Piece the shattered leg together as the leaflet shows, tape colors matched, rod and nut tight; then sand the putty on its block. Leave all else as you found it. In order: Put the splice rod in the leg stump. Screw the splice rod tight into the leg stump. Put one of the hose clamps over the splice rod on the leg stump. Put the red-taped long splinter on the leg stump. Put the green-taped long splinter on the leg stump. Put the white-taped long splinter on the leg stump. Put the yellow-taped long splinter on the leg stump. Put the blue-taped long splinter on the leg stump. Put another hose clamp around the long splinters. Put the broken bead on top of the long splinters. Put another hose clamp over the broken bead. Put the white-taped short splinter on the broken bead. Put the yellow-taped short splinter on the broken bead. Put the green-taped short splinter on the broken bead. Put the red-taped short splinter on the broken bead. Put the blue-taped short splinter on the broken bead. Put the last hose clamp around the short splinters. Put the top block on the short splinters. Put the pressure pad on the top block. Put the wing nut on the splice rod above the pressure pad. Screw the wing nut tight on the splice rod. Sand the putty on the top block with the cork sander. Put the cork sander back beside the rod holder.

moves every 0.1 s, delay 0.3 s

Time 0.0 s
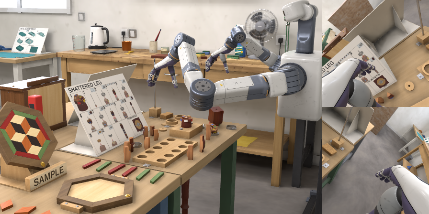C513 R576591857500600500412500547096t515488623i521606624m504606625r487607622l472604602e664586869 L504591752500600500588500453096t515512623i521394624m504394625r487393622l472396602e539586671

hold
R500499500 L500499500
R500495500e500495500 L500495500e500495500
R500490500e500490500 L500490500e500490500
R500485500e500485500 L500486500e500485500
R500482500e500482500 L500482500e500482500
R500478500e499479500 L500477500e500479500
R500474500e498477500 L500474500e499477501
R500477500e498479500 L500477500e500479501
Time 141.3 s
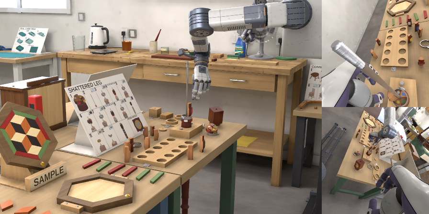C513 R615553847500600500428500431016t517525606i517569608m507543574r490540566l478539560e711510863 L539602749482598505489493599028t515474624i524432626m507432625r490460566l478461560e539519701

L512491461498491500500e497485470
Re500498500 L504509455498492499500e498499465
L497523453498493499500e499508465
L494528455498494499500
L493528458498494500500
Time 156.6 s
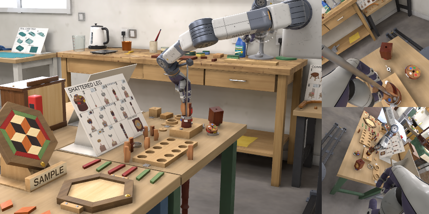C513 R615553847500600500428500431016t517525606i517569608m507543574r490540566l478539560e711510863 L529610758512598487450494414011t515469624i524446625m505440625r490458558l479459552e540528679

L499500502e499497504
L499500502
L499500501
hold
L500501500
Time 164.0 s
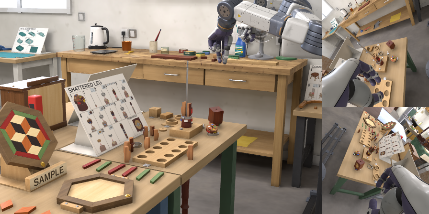C513 R615553847500600500428500431016t517525606i517569608m507543574r490540566l478539560e711510863 L559552672500600501517501402019t515470625i524436625m507436626r490460566l479461559e623526602

hold
hold
hold
B500503500
B500511500
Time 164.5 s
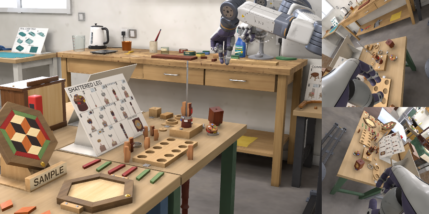C513 R615553847500600500428500431016t517525606i517569608m507543574r490540566l478539560e711510863 L560553670500600500518500402019t515470625i524436625m507436626r490460566l479461559e627527602

L500500499 B500522500
B500533500
B500543500
B500552500
B500558500
B501562500
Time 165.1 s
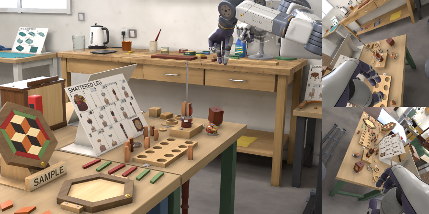C513 R611553841500600499428500431016t517525606i517569608m507543574r490540566l478539560e707510855 L557552663500600499518499402019t515470625i524436625m507436626r490460566l479461559e623527595

B501565500
B500564500
B500561501
B500557501
B500551500
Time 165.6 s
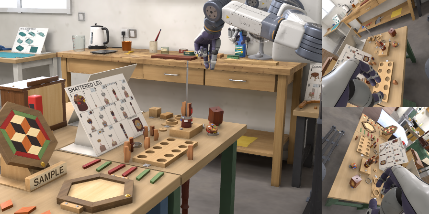C513 R595553811500600500428500431016t517525606i517569608m507543574r490540566l478539560e691510827 L541552634500600500519500402019t515470625i524436625m507436626r490460566l479461559e607527566

B500543499
B500533500
B500522500
B500511500
B500503504
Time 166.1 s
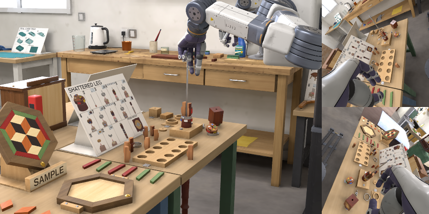C513 R580553782500600500428500431016t517525606i517569608m507543574r490540566l478539560e676510797 L526553604500600500519500402019t515470625i524436625m507436626r490460566l479461559e592527537

B500499513
B500499525
B500500537
B500501548
B500501557
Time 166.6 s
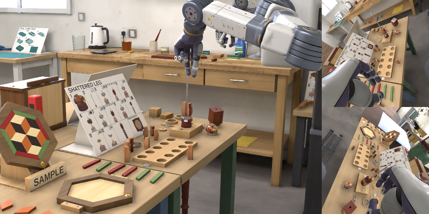C513 R577553778500600500429500430016t517525606i517569608m507543574r490540566l478539560e672510795 L526552600500600500520500402019t515470625i524436625m507436626r490460566l479461559e593527534

B500501564
B500500570
B500500575
B500500575
B500500575
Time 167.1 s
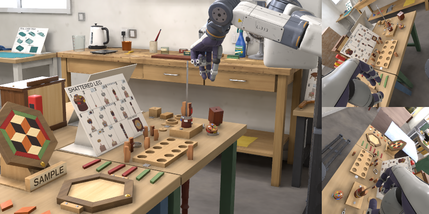C513 R555553766500600500444500417016t517525606i517569608m507543574r490540566l478539560e645510801 L538553581500600500539500408019t515470625i524436625m507436626r490460566l479461559e617527529

B500500572
L500500500 B500500567
B500500559
B500500551
B500500541
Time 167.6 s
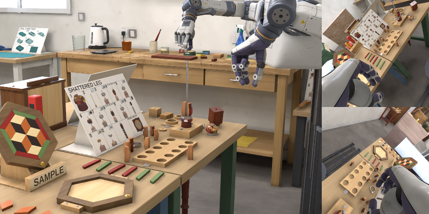C513 R527553740500600500470500405016t517525606i517569608m507543574r490540566l478539560e604510800 L565553559500600500563500423019t515470625i524436625m507436626r490460566l479461559e655527531

B500500530
B500500517
hold
hold
B500500500
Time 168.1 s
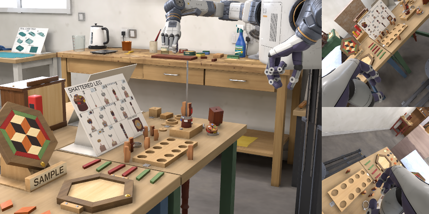C513 R514553721500600500487500401016t517525606i517569608m507543574r490540566l478539560e579510794 L584552549500600500576500435019t515470625i524436625m507436626r490460566l479461559e677527538

Rt500499502i500502503m499500501
Rt500492510i500511512m499502515
Rt502479517i501525517m498515536
Rt499470514i503528512m499547546
Rt500473506i505520504m501558533
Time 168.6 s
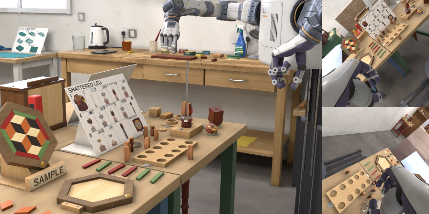C513 R514553720500600500488500401017t517524607i517569609m506543575r490540566l478539560e578510793 L585552548500600500577500436019t515470625i524436625m507436626r490460566l479461559e679527539

Rt497484500i506508500m502541512
Ri504505499m502521501
Rt498498499
hold
hold
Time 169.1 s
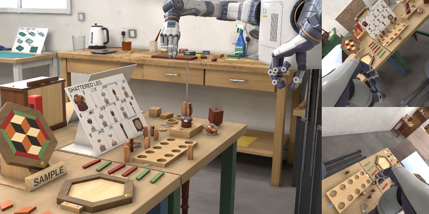C513 R514553720500600500488500401095t517490624i522603625m506598626r490540566l478539560e578510793 L585552548500600500577500436019t515470625i524436625m507436626r490460566l479461559e679527539

hold
R497504496500494500500t500508502i500496501m500496500 L495500503500504500500
R494509492500487499500t500517502i500488501m500489500 L490500507500510500500
R490514487500480498500t500516501i500487500m500489499 L482501511500517500500
R487518484500475498500t500511500i500489500m500489500 L475501514500522500500
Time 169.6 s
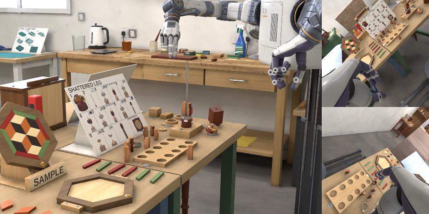C513 R513553720500600500489500401096t515488623i524605624m507606626r490540566l478539560e578510793 L585552548500600500577500436019t515470625i524436625m507436626r490460566l479461559e679527539

R485520482501471499500t500510500i500489500m500488500 L472500516500525500500
R485520482501470499500t500513500i500488500m500488500 L474500516500525500500
R486520481501470498500t500512500i500489500m500488500 L478500515500523500500
R487520481501470498500t500510500i500488500m500488500 L481500513500519500500
R487520481501470499500t500508500i500490500m500488500e458503466 L485500511501515500500
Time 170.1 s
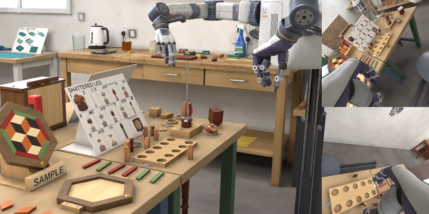C513 R508561712502600501531500405062t515510625i523585626m507587626r490540566l478539560e561509787 L574552555500600500550500413019t515470625i524436625m507436626r490460566l479461559e665521527

R487520482501470499500t500502499i500498499m500498499e461503463 L488500509501512500500
R487520482501469499500t500502500i500497500m500496500 L491500506500509501500
R487520481501469499500t500502500m500498500 L494500504500506501500
R487520481502470500500t500507499i500495500m500495500r500500498l501501498 L497500502500503500500
R486520481502470500500t500502500i500499500m500499500r500501500l501500500
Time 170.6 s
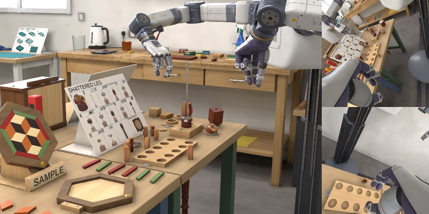C513 R501572703504600504576500435035t515522624i523572625m507573625r490540566l478539560e538511770 L565553561500600500522500402019t515470625i524436625m507436626r490460566l479461559e646514519

R486520481502469500500t500499500r500500501
R487520481502469500500l500500501
R487520481502470501500
R487520481502470501500
R487521481502469500500
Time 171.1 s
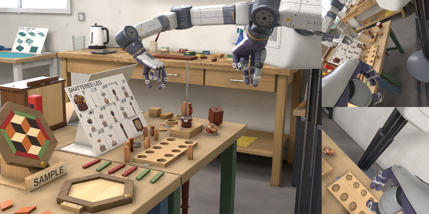C513 R494582693502600508599500485029t515525624i523569625m507570625r490540566l479539559e523516747 L564553562500600500518500402019t515470625i524436625m507436626r490460566l479461559e643512518

R487521481502470500500e492499457
R487520481501470501500e493495458
R486519481501469502500
R487520482501469502500
R488521482501470502500
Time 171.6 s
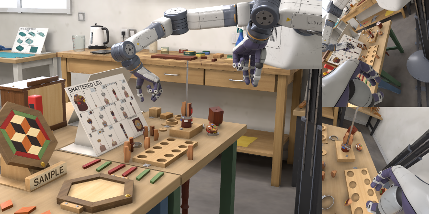C513 R487593684496599511593499538030t515524624i523569625m507570625r490540566l479539560e516519724 L564553562500600500518500402019t515470625i524436625m507436626r490460566l479461559e643512518

R487521482501469501500 L500500500
R487520482501469502500
R487520482501470502500
R488520482501470502500
R487520482501470502500
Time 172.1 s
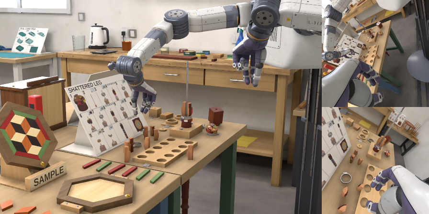C513 R479604674489599508558500581030t515524624i523569625m507570625r490540566l479539560e515522707 L564553562500600500518500402019t515470625i524436625m507436626r490460566l479461559e643512518

R487520483500470502500
R488519484500471502500e502510494
R489518485500473502500e502512498
R492516487499477502500e502512504
R493515491499481502500e502512505
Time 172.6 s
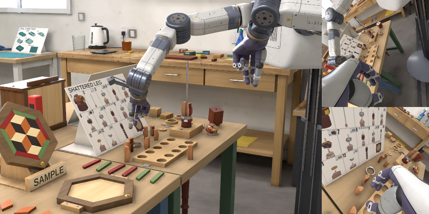C513 R472614665483599502508500600030t515524624i523569625m507570625r490540566l479539560e517525697 L564553562500600500518500402019t515470625i524436625m507436626r490460566l479461559e643512518

R495516494499488501500e503513502
R497516496
R498514497500498500500
R499510499
R500505500
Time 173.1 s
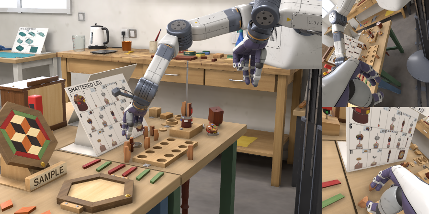C513 R468623659482598495475500597030t515524624i523569625m507570625r490540566l479539560e518531697 L564553562500600500518500402019t515470625i524436625m507436626r490460566l479461559e643512518

hold
hold
R500505499t500503500i500498500m500498500
R500510499t500508499i500496499m500496499r500500498l500500498
R501511498t500503500i500499500m500499500r500500499l500499500
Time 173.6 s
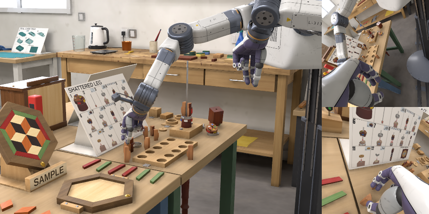C513 R468626659482598495474500596030t515524624i523569625m507570625r490540566l479539560e519535696 L564553562500600500518500402019t515470625i524436625m507436626r490460566l479461559e643512518

R501509499t500499500m500499500r500500501l500500501
R500508500r500500501l500500501
R500508500
R500507500
R500506500
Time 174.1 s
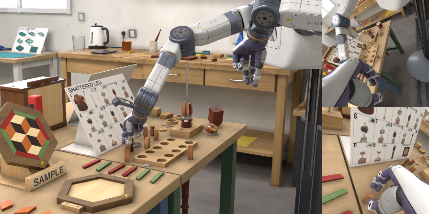C513 R468630658482598495474500596025t515528624i524568625m507567625r490540566l479539560e521538694 L564553562500600500518500402019t515470625i524436625m507436626r490460566l479461559e643512518

hold
R500501500
hold
R500500500
hold
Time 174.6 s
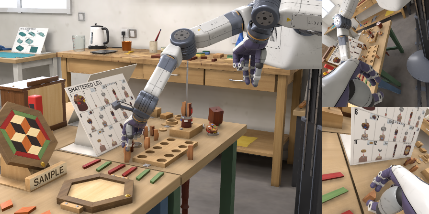C513 R468633658482598495474500596026t515526624i524568625m507567625r490540566l478539560e522540692 L564553562500600500518500402019t515470625i524436625m507436626r490460566l479461559e643512518

Rt500505500i500495500m500495500
hold
Ri500495500m500495500
Rt500504500i500495500m500495500
Ri500495500m500495500
Rt500504500i500494500m500495500
Rt500499500i500494500m500499500
Rt500503499i500498499m500499499
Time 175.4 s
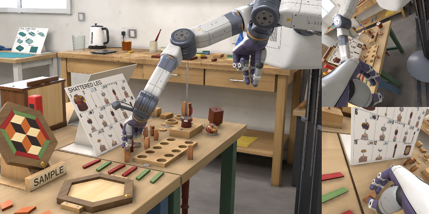C513 R468633658482598495474500596015t515532624i524562626m507561625r490540566l478539560e522540692 L564553562500600500518500402019t515470625i524436625m507436626r490460566l479461559e643512518

Rt500508497i499498498m499497498r500500498l500500498
Rt501508498i499500499m500498499r500500497l501500497
Ri499498499m500497499r500500497
Rr500500497l501501497
Rt500505499i500496499r500500497
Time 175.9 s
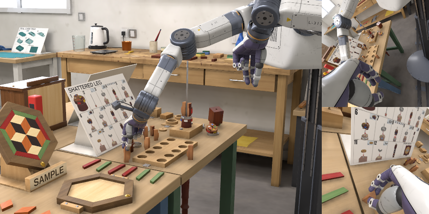C513 R468633658482598495474500596010t515533624i524557625m506558625r490540566l478539559e522540692 L564553562500600500518500402019t515470625i524436625m507436626r490460566l479461559e643512518

Rr500500497l500500498
Rr500501498l500500498
Rt500506498i499497499r500501498l500501498
R500495500
R500491500r499501498l500501499
